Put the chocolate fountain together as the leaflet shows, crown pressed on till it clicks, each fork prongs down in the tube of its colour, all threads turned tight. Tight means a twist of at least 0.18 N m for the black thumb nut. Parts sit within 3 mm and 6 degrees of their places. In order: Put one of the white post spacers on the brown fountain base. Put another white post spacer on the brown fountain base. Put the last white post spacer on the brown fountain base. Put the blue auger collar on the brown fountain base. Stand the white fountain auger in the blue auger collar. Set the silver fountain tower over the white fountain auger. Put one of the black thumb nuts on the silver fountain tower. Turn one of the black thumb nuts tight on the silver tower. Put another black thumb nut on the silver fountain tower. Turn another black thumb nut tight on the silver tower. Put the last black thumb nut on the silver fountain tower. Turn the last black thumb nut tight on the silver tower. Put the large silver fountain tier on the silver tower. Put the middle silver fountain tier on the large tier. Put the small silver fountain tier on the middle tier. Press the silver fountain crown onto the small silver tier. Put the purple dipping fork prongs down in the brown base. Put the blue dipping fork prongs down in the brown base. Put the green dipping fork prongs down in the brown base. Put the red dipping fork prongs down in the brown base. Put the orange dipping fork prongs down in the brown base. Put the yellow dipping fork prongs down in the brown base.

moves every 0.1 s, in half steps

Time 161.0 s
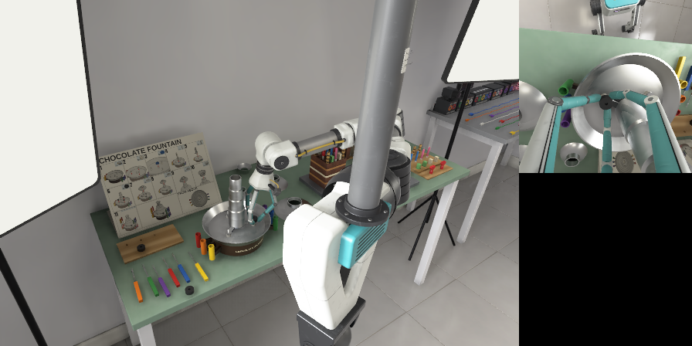C531 R498703506483599499402483494021t500484698i517505699m488512698e600614510

R500496496497532501500
R500496496497534501500
R500496496497534501500i471495489m516476490
R500496496497534501500
R500496496497532501500i470496489m515475490
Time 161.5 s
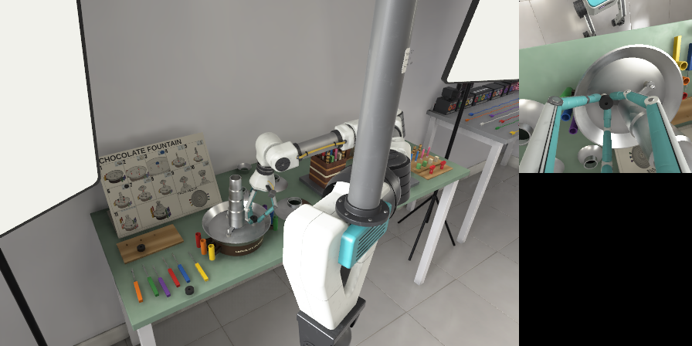C531 R498703506483598501403483518021t500484698i516506699m488512698e600615510

R500496496497532501500e503494499
R500496496497528501500
Ri470497489m515474490
Rt501517494m514473490
R500496496
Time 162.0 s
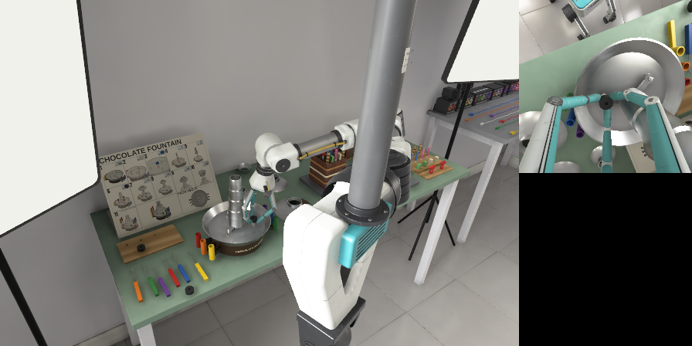C531 R498703506483598503407483533021t500484698i516507699m488512698e600614510

Rt501517494i470498489m514472490
hold
Rt501513496i478497493m514484493
Rt500504499i493498498m504493498
Rt500499500i501499500m499500500
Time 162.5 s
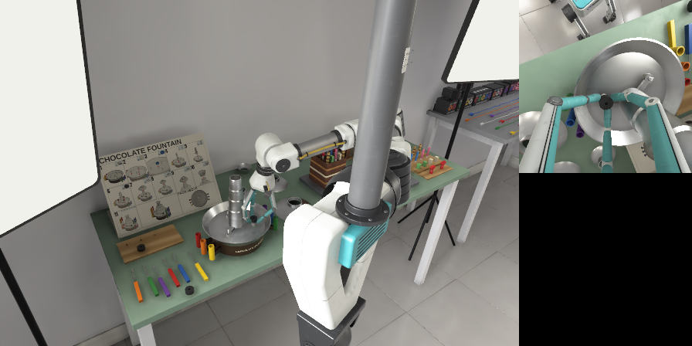C531 R498703506483598503407483533022t500483698i515509699m488512698e600614510

Ri502499500m498500500
Rt500498500i502500500m498500500
Rt500498500i502501500m498500500
Rt500497500i502501500m497500500
Rt500498500i502501500
Rt500500499m499500500
Rt500499500i501502500m498500500
R501498498500496500500t500497501i502502500m496499500
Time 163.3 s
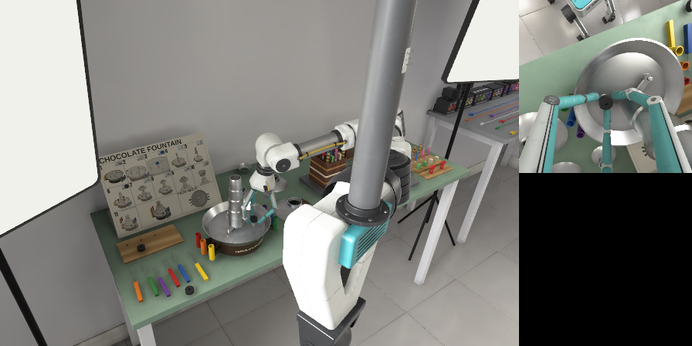C531 R498702506483598502408483534030t500479698i520509699m483514699e600614510

R501498498504476502500i502502500
R501498498506452506500t500497501i502502501m496500501
R501496498506436501500
R500494500506434497500i501501500
R498494499505454496500
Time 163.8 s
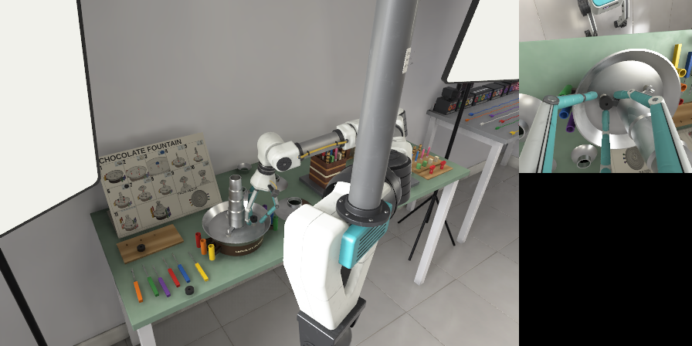C531 R498702506481598500402481502038t500475699i522513700m478513700e601613510

R498496499502476496500
R499496497
hold
hold
hold
R500484496
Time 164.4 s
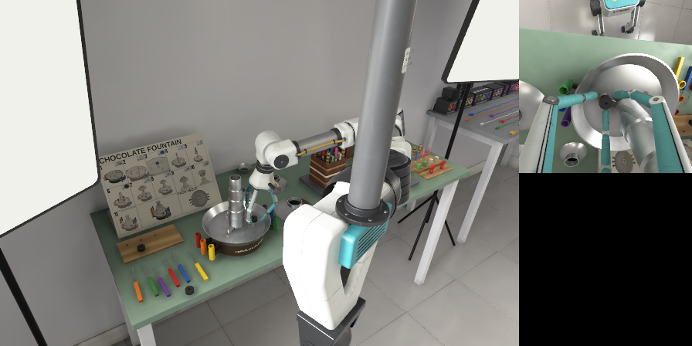C531 R498702506483599498402483492039t500475699i522513699m478513700e600613510

R500470496
R500448496
R500432496m501499500
R501418494i499500500
R501412489m500499500
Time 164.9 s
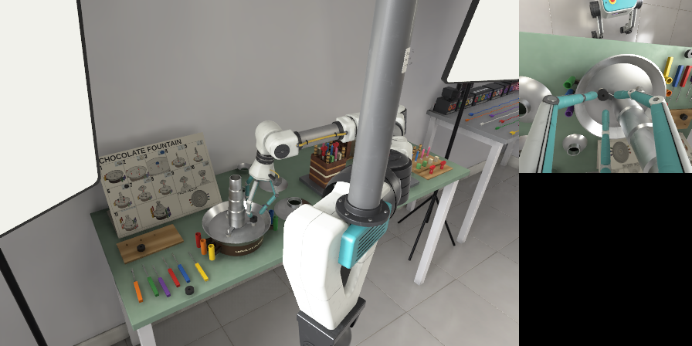C531 R498691506483599499402483492038t500475699i522513699m479513700e601610510

R502398483501500498500e507462499
R503386474
R501376460502500496500
R500378445502502496500
R499392427501502494500
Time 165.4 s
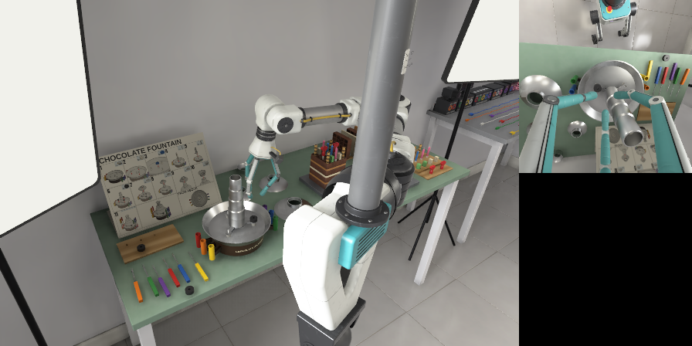C531 R498668500484599500402484492038t500475699i522513699m478512700e600602510

R493412412502504492500
R485442394502504492500
R478470390503504490500
R478492411
R482504440503502495500
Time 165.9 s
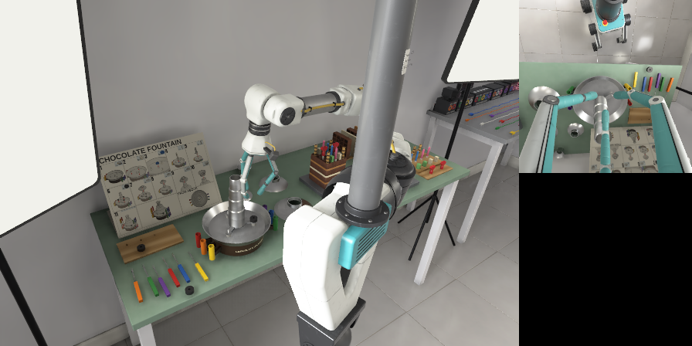C531 R495656480490599502401490495038t500475699i522513699m478512700e586595513

R486508463
R489510474501502498500
R488510475e481498501
R488512475499500497500e481494501
R487512473e481496501
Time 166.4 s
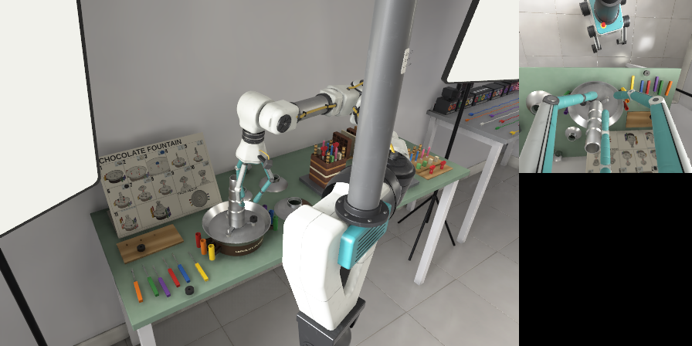C531 R493659474491600503400491496038t500475699i522513699m478512700e579594514

R487512473501500498500
R487510473501502498500e475494500
R486508467501500498500e477444492
R487510470501500498500e482390479
R472532455502502496500e448402479
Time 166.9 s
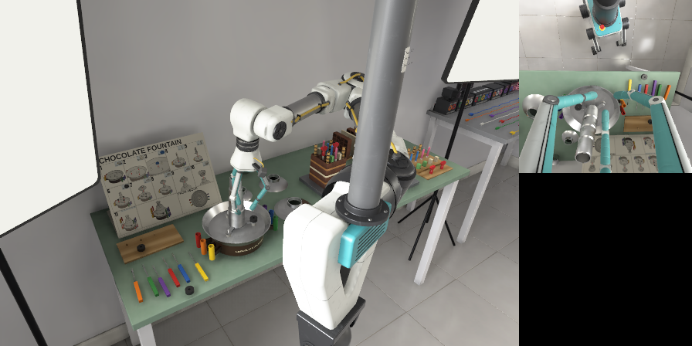C531 R490662468493600504400493496038t500475699i522513699m478512700e572586513

R449562434504506493500e391448482
R427594417505506491500
R410610415506506489500
R406618422505506491500
R403620432504506493500
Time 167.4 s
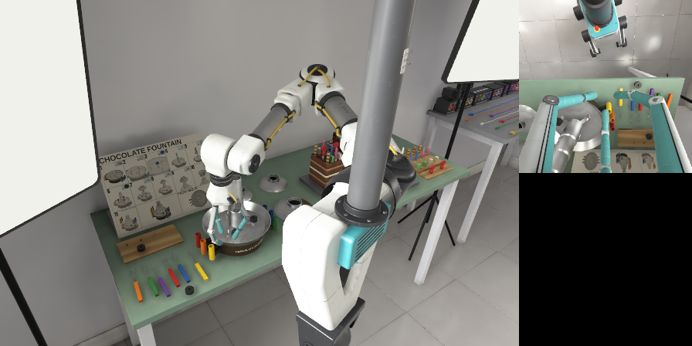C531 R475680453501600507400501500038t500475699i522513699m478512700e539583508

R401624444504504493500e360572452
R398624454503504495500
R404616464505504496500
R415602472504502497500
R436580484503502499500
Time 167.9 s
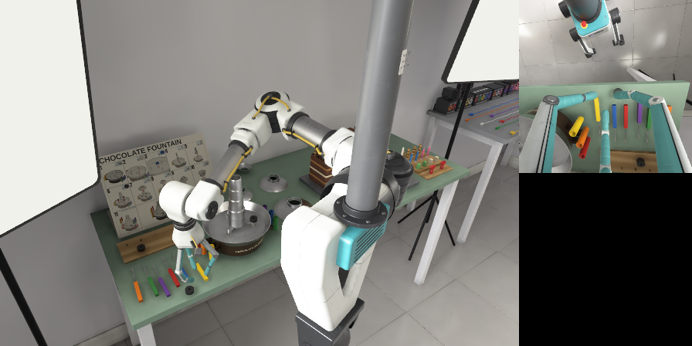C531 R454706444507599510400506503038t500475699i522513699m478512700e511600496

R460556490
R480532496
hold
hold
R499500497
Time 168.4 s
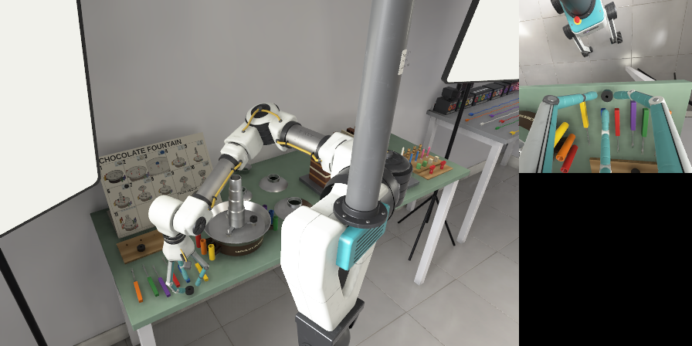C531 R449714443507599510400506504038t500475699i522513699m478512700e507605492

hold
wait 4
R499510497501500498500
R500522496
R500530496
R502530496t500503500i498499500m503499500
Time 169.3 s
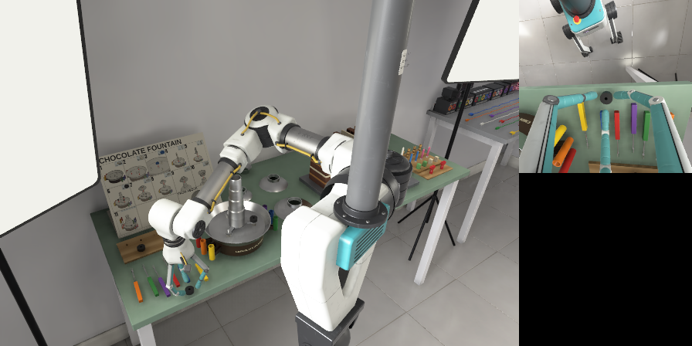C531 R449717443507599510400507504038t500475699i522513699m478512700e506608492

R501524498t500505500i496498500m505498500e497510496
R501514498t500505500i496498500m505498500
Rt500505500i496498500m504497500
Rt500501500i499499500m502499500
R501500498t500505498i494496498m507496497
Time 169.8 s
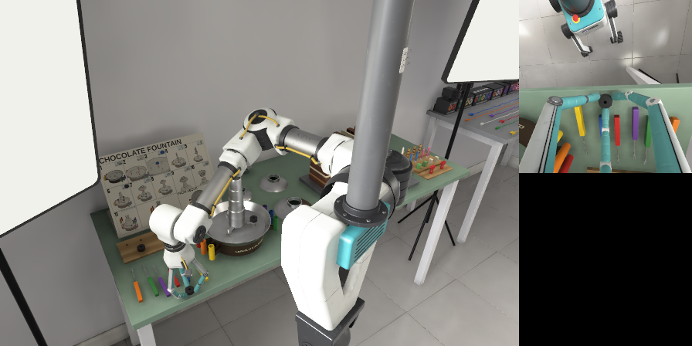C531 R449721443507599511400507504026t500481700i517510699m484509700e505609491

Rt500509497i489493496m512493495
Rt500511497i486492496m514492495
Ri487493496m512492496
R499494497
R499488497
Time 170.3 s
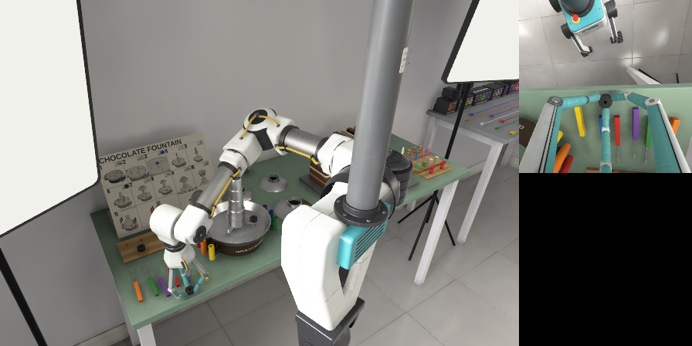C531 R449721443507599510400507504022t500483699i515509699m486509699e505609491

R499480497
R501472498
R496464507500504500500
R489456521499512502500
R478448549499526502500
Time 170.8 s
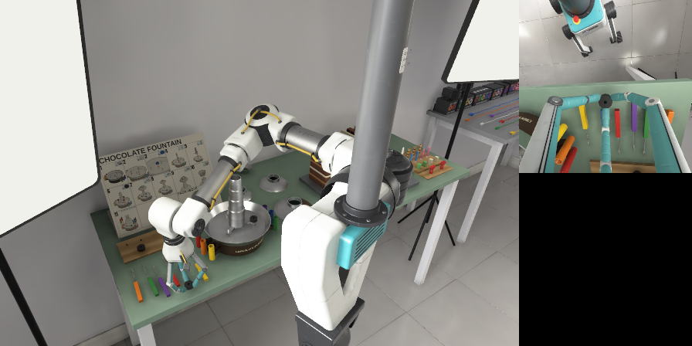C531 R448715445507599510400506506022t500483699i515509699m486509699e507606492

R470442581499542502500
R469436608498556504500e542468532
R474432627498570504500e552468538
R486430640500578504500e557468538
R502432644499586502500
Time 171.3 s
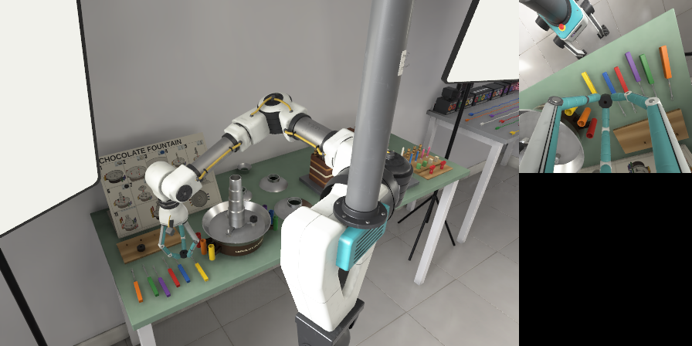C531 R443703464508600506409505541022t500483699i515509699m486509699e516599499

R519434645499588502500
R540442644500592500500
R559450639500592500500i488492495e584476539
R578458633501592498500e592472536
R595472619500588496500
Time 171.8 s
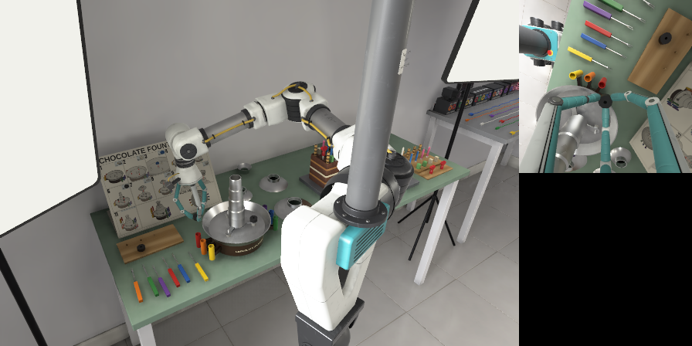C531 R452690498509600499461505592022t500483699i515509699m486509699e534593508

R604486606500584496500
R602508585500570496500
R586528560500554496500
R562538536500534496500e546516511
R536538517502520496500
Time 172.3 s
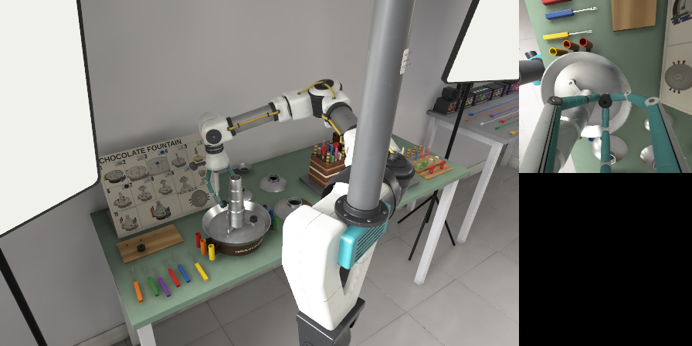C531 R472693516510599493509506599022t500483699i515509699m486509699e552594513

R517528507
hold
R502506496500500500500i489492496m511491496
hold
hold
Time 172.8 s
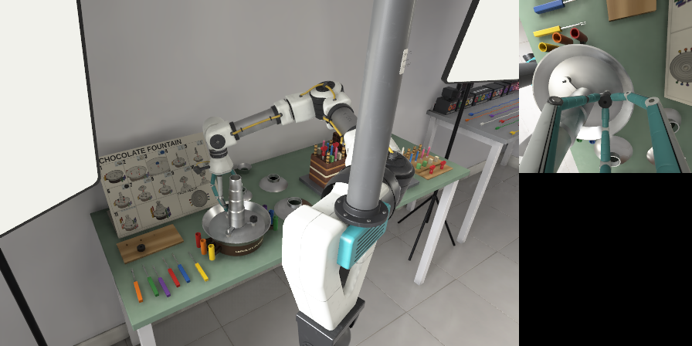C531 R474697517510599493513506599022t500482699i515509699m485508699e553596514

hold
R501496498
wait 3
R501504498
R501512498499500502500
R503518499
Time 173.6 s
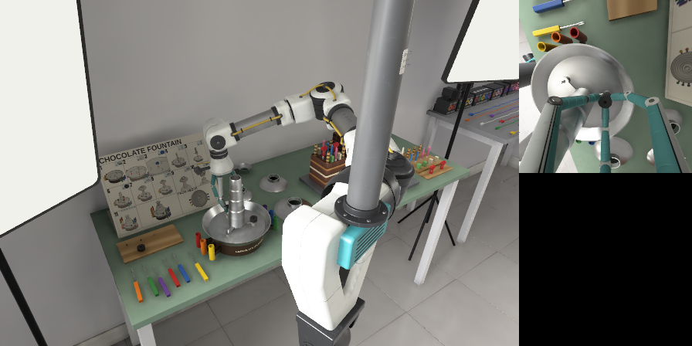C531 R474698517510599493512506599022t500482699i515509699m485508699e554596514

R501518498
hold
R499504497
hold
hold
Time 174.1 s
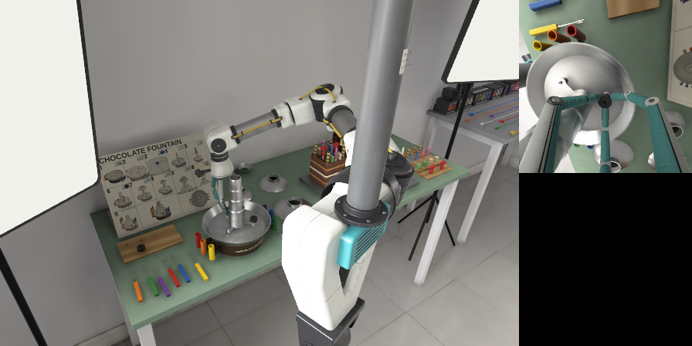C531 R474700517510599492512506599022t500482699i515509699m485508699e554598514

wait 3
R501496498
hold
hold
R501496498500514500500
R501496498500528500500
R501496498500548500500
R501496498500564500500e512496502
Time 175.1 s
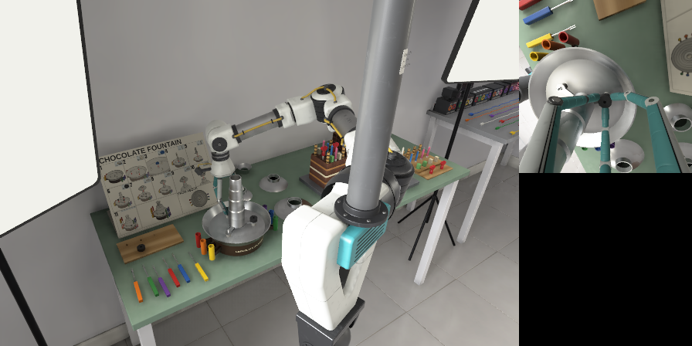C531 R474700517508599491531507595022t500482699i515508699m486508699e555598514

R503496499500574500500
R503496499500576500500
R501496498500564500500
R501496498500550500500t500508497i492495497m508494497
R501494498t500503499i497498499m503498499
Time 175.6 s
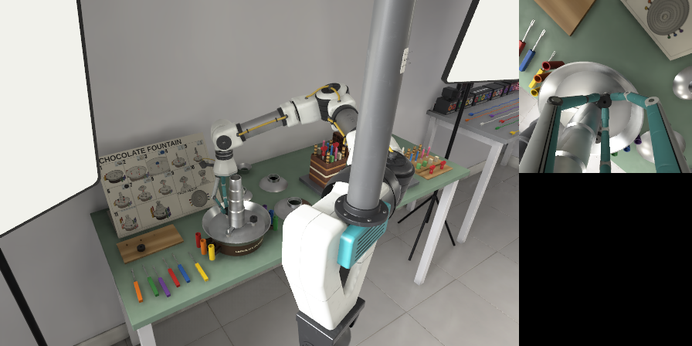C531 R474700517503599488569507572022t500482699i515508699m485508699e558597514

R499492497503508499500t500499500i501500500m499500500
Rt500499500i501501500m499501500
R499494497500494500500t500499500i502501500m499501500
R499496497495492497500t500498500i502501500m498501500
R498496499488486496500t500495500i505503500m494503500
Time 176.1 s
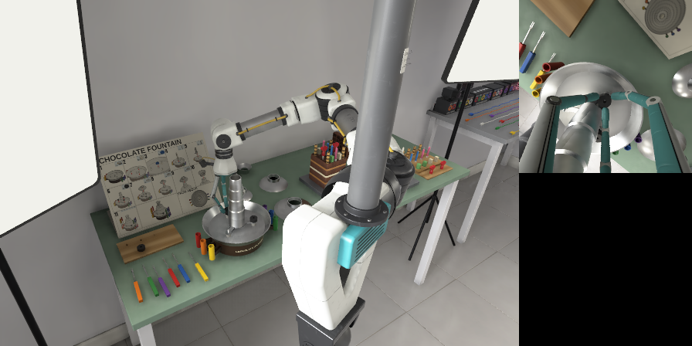C531 R474700517504599487570507571029t500479699i518509699m483510699e558597514

R496496500481476492500t500493500i506504500m492504500
R497496501478468490500
R496496500474464488500t500497500i503503501m497502500
R495494502473464487500e426518485
R494494499476468489500
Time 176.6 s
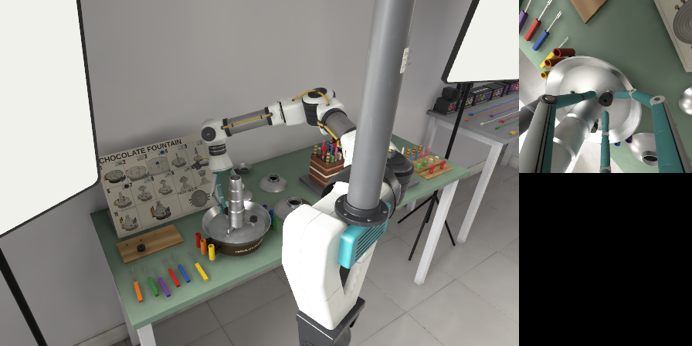C531 R474699517516595472552516584044t500472699i524514700m476514699e548601513

R496494500482474490500
R499496497489484494500
hold
hold
hold
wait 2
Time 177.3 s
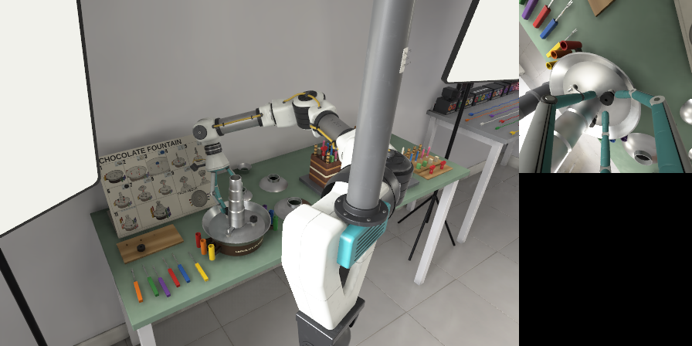C531 R474699517522592468545520587044t500472699i524514700m476514699e541602511

hold
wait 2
R492498477494470511500
R489500462488446518500
R503500465489450517500
R519498485495478509500
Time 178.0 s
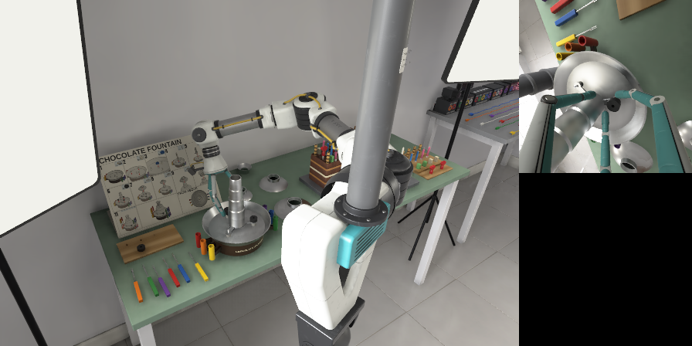C531 R473699513522592468521527594044t500472699i524514700m476514699e541603511

R520496504506520494500
R512496511512554482500e500492500
R509498505517576473500e496488498
R513498500518580471500e503484499
R521498507514560478500i494505499
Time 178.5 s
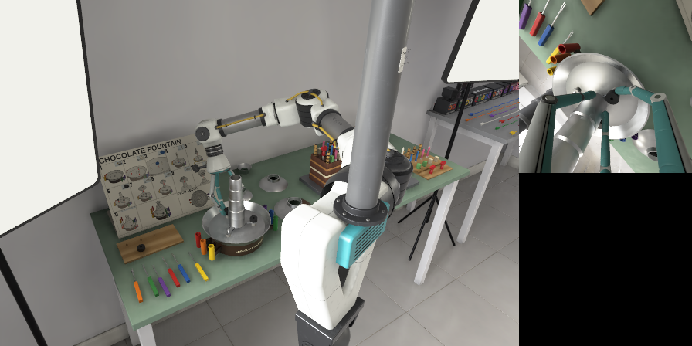C531 R475699514521592468560514579047t500472699i532511700m476514699e543601512

R524500518508530489500i492505499
R498500520497486505500i489504498
R470496513488448518500i495500499
R458496484481422526500i500499500
R472498460481418526500i502498501e481514494
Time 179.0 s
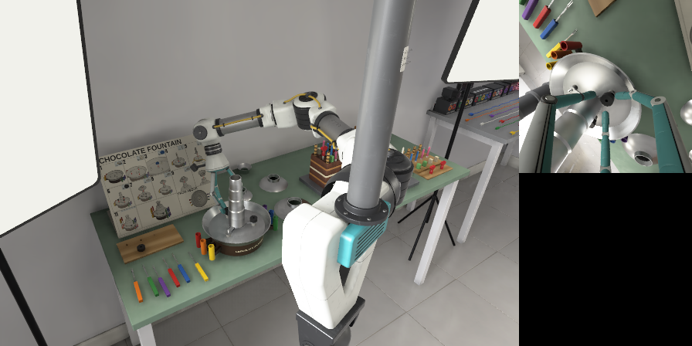C531 R473699516522592467539522589043t500472699i523515699m476514699e541603511

R499498463487442520500i502499501
R523498483495476509500
R523498503506520494500
R514496512512554482500
R509498505517576473500
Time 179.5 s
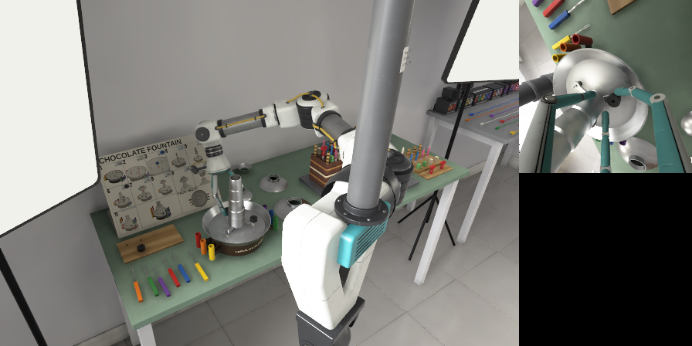C531 R475699514521592468539522589045t500472699i529511700m476514699e544603512

R513498500518580471500e498484499
R521498507514560478500i494505499e506486501
R523498517508530489500i491504499
R498500520498486504500i489504499
R470496513488448518500i496500500
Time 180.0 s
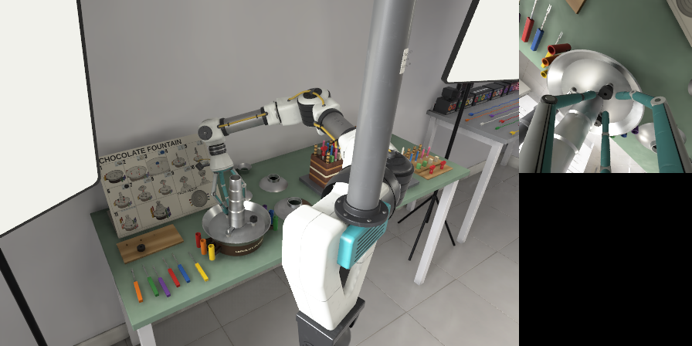C531 R477699517522592468560513579043t500472699i522517699m476514699e544601512

R460498485481422526500i501498500
R472498460480418528500i503498500
R500498462487442520500
R521496482495476509500e524496506
R523496503506522494500
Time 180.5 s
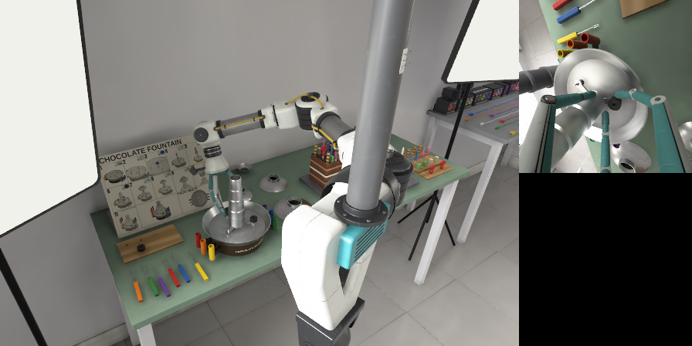C531 R474699513522592468521527594044t500472699i526514699m476514699e543604512

R512498511512556482500
R511498506517576473500
R513498500518578471500i495503500
R521498507514560478500
R523500517508530489500i491504500
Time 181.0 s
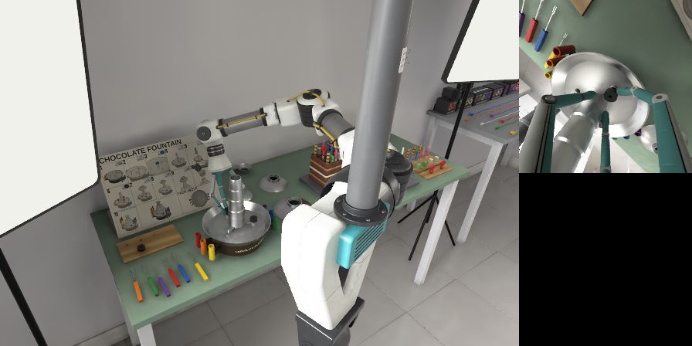C531 R477699515522592468565511575047t500472699i529515700m476514699e544601512

R498500520498486504500i490502499e482504495
R468496512488448518500i497500500
R458496484481422526500i501499500
R472498460480418528500i503498500
R502498462487442520500i502499500
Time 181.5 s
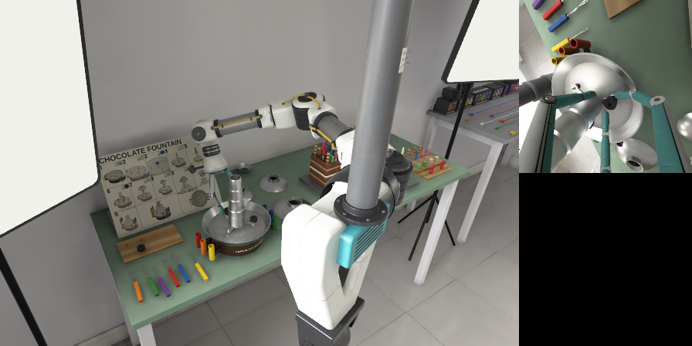C531 R472699514522592468527526593043t500472699i524514699m476514699e541603511

R523496483495476509500
R523496503506520494500
R512498511512554482500e500490500
R509498505517576473500e496486498
R513498500518580471500i495503500e498484499
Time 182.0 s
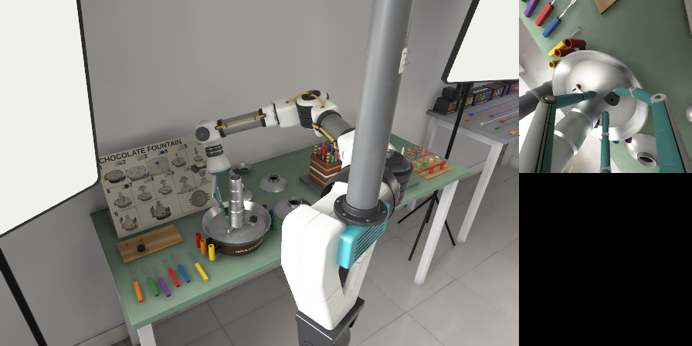C531 R475699514521592468550518585046t500472699i530511700m476514699e543602512

R521498507514560478500i493504500
R523500517508530489500i491504499
R500498516498486504500i489502499
R474496511490454515500i496499499
R468496501489452517500i501498500
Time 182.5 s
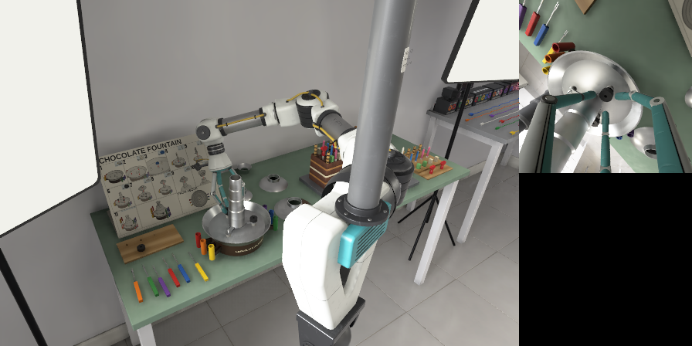C531 R475699518522592468553517583042t500472699i521515699m476514699e543602512

R479498498i503499500
Ri503499500
hold
hold
R494500477493470510500
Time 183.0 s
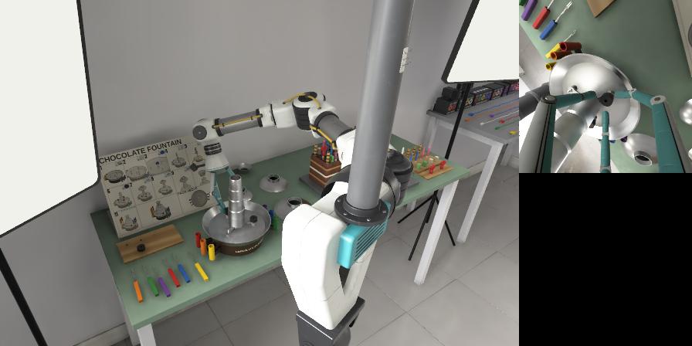C531 R473699517522592468545520587044t500472699i524514699m476514699e541603511

R490500460488446518500e498506499
R504500463489450517500
R519498485496478507500
R522498505504520493500
R514496512512554482500
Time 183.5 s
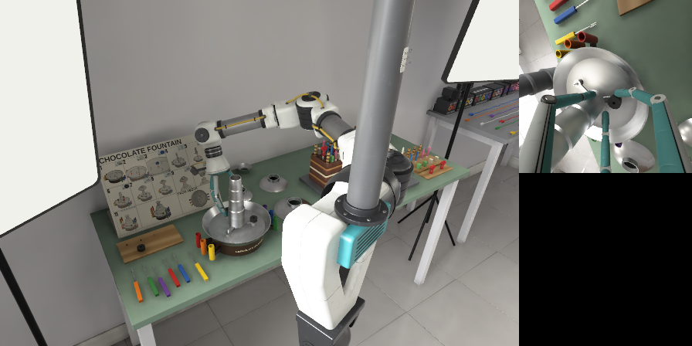C531 R475699513522592468528526592045t500472699i528511699m476514699e543603512

R509498505519576474500i498502500
R513498500520580472500i496505500e502488501
R522498505514560478500i494505500e508490502
R523498517507530488500i492505500e506498501
R498500520495486504500i490504500e484512496
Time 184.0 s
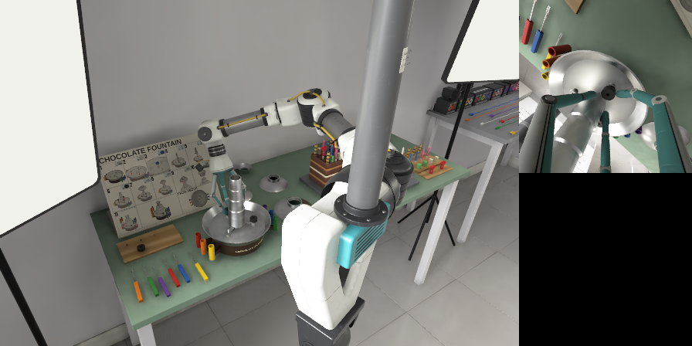C531 R478699516522592468566510575044t500472699i524516700m476514699e545601512

R468496512488448518500e465520490
R458498484483422527500i500499500e465520490
R472498460482418529500i503498500e484514496
R499498463487442520500e510510503
R523496483495476509500e523504508
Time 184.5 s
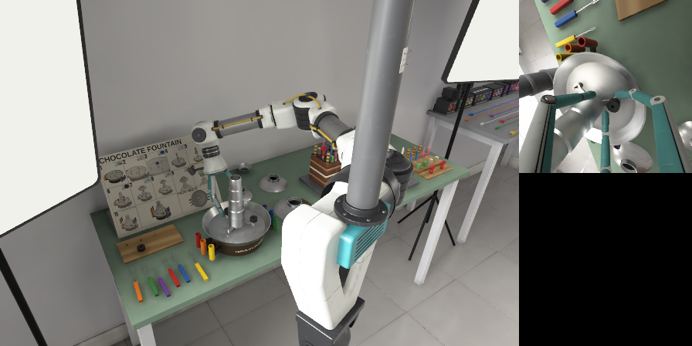C531 R473699513522592468521527594044t500472699i524514700m476514699e541603511

R523498503504520493500e518502505
R512496511512554482500e502496501
R509498505517576473500e496488498
R513498500520580472500i495504500
R521498507514560478500
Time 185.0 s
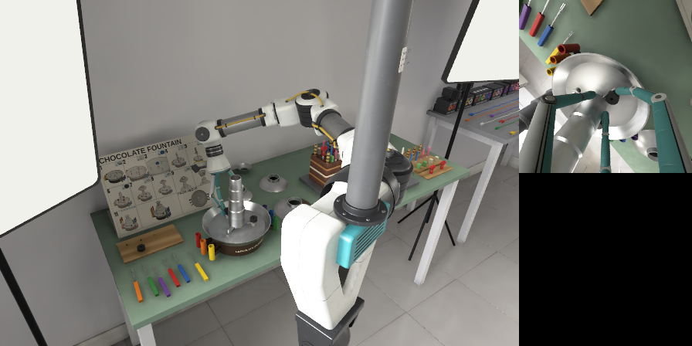C531 R475699514521592468555516582047t500472699i531511700m476514699e543601512

R523500517507530488500i491504499
R498500520496486503500i489504499
R468498512488448518500i495500499
R459496483483422527500i501499500
R472498460482418529500i503498500e484512496
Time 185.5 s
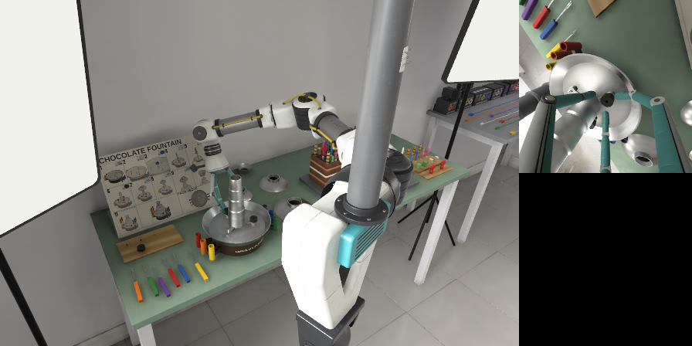C531 R473699516522592468539522589043t500472699i522515699m476514699e541603511

R502496462487442520500e510502503
R523496483495476509500e523502508
R523496503504520493500e518500505
R512498511512554482500e502498501
R508498507517576473500e496490498
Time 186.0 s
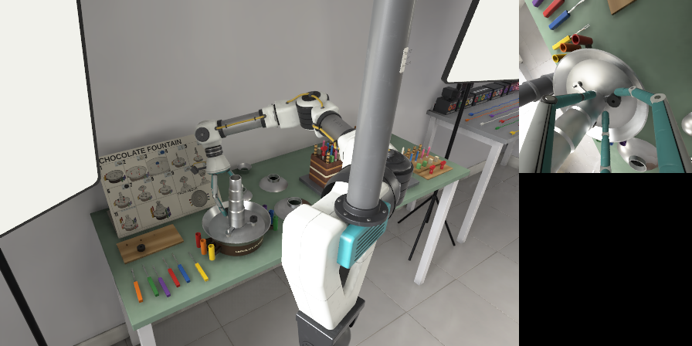C531 R475699514522592468539522589045t500472699i528510699m476514699e543603512

R513498500520580472500i496504500e502488501
R521498507514560478500i494505500e508492502
R524500515507530488500i492505500e508502502
R498500520496486503500i490505500e482512495
R470498513488448518500i495501500e460520490
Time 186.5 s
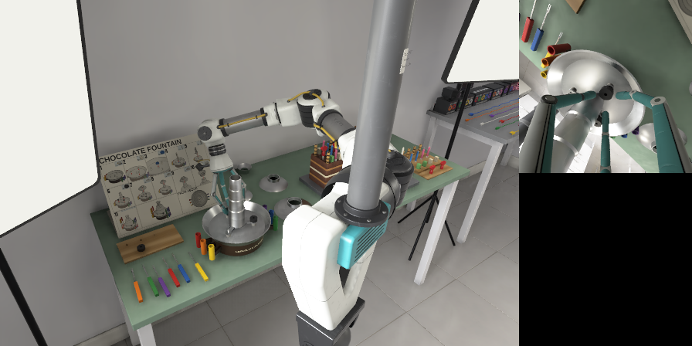C531 R477699517522592468560513579043t500472699i522517700m476514699e544601512

R458496484483422527500i501498500
R472498460482418529500
R500498462487442520500
R523498483495476509500i501499500
R523498503504520493500
